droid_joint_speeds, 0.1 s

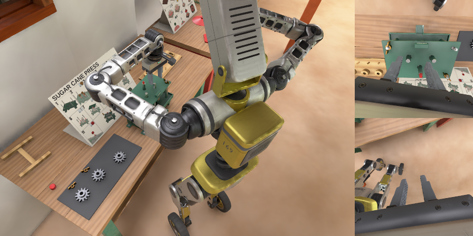R joints 132 77 -112 123 -73 100 20, 331 -320 307, 0 0 -100, 43 -90 0, 30. L joints 92 26 -82 100 -87 98 -90, 423 68 255, 1 -1 -100, -27 96 -1, 50. Torso joints 451. Base. Camera -267 455 975, 49 -38 -79, -56 -83 5

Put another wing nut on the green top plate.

[0.00, 0.00, 0.00, 0.00, 0.00, 0.00, 0.00, 0.73, 0.01, 0.38, 0.04, 0.28, 0.08, 0.05, 0.62, 0.54, 0.000, 0.000, 0.000, 0.00]
